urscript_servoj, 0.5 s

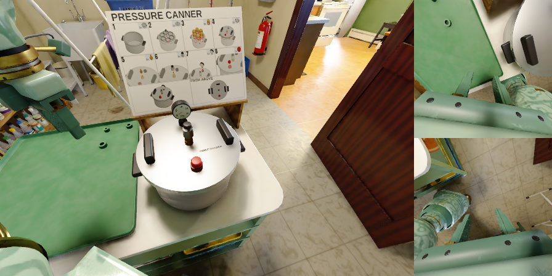R joints 120 84 -91 129 -123 127 -26, 369 -369 197, 0 0 -100, 43 -90 0, 54. L joints 151 92 -105 132 -132 155 -23, 308 389 256, -1 -1 -100, -6 -100 1, 43. Torso joints 243. Base. Head 21 46. Camera 183 28 478, 65 24 -72, 35 -94 0
servoj([2.0914, 1.4746, -1.5824, 2.2473, -2.1529, 2.2245, -0.4469]) # right
rq_move(130) # right
servoj([2.6296, 1.6030, -1.8247, 2.3067, -2.3101, 2.7109, -0.4080]) # left
rq_move(155) # left
set_torso([0.243])
set_base([0.000, 0.000, 0.0000])
set_head([0.3578, 0.7989])

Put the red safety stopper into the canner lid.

halt
